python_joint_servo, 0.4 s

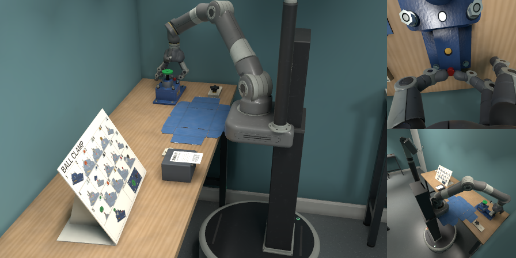R joints 50 44 11 75 -28 72 -50, 545 -453 60, 2 -1 -100, 99 -15 2, 10, tips 0 -19 157, 30 95 176, 0 15 159, -30 96 175. Torso joints 664. Base. Camera -110 1823 953, 21 -87 -45, -97 -23 -1
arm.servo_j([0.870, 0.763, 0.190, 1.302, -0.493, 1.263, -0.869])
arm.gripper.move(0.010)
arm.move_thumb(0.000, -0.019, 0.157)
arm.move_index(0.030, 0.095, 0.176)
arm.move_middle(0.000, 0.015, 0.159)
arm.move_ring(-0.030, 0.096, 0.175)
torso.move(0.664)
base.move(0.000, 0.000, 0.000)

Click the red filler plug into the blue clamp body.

arm.servo_j([0.869, 0.761, 0.189, 1.302, -0.494, 1.271, -0.873])
arm.gripper.move(0.013)
arm.move_thumb(0.000, -0.022, 0.157)
arm.move_index(0.030, 0.096, 0.176)
arm.move_middle(0.000, 0.016, 0.159)
arm.move_ring(-0.030, 0.096, 0.176)
